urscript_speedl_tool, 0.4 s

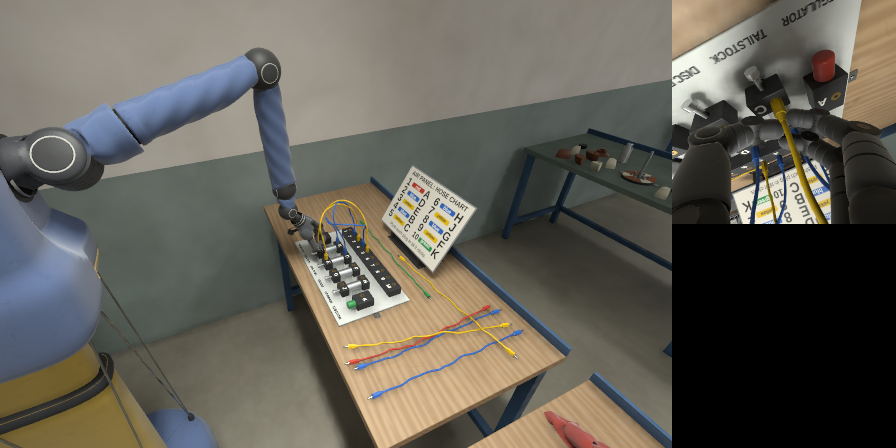R -84 924 1194, 47 84 28, 0 -31 95, 0, tips 0 -10 156, 15 11 158, -15 4 156. Base. Camera 1847, -1 57 82, 100 2 0

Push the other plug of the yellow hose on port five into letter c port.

speedl(in_tool([0.000, 0.000, 0.001, 0.00, 0.00, 0.00]), a=5)
rq_move(203)
set_thumb([0.000, -0.017, 0.004])
set_index([0.000, 0.015, 0.002])
set_middle([0.000, 0.025, 0.003])
set_base([0.000, 0.000, 0.000])
